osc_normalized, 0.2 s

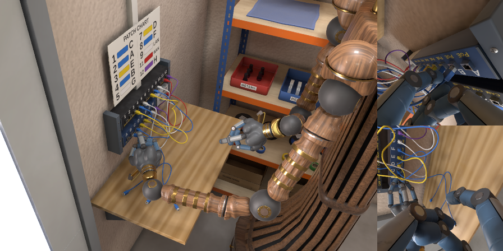R 421 157 243, 82 1 -58, -48 56 -68, 0, tips 0 17 154, 27 0 179, 0 -24 111, -27 0 179. L 778 250 213, 57 -82 5, 82 57 -9, 0, tips 0 -33 116, 10 4 179, 0 8 148, -12 4 180. Base. Camera 266 1226 1254, 22 -72 -66, -94 -34 5

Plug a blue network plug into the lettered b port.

[0.000, 0.000, 0.000, 0.000, 0.000, 0.000, 1.00, 0.000, 0.008, -0.019, 0.000, 0.000, 0.000, 0.000, 0.000, 0.000, 0.000, 0.000, 0.000, -0.007, -0.006, 0.001, 0.000, 0.000, 0.000, 1.00, 0.000, 0.000, 0.000, 0.000, 0.000, 0.000, 0.000, 0.000, 0.000, 0.000, 0.000, 0.000, 0.000, 0.000, 0.000]
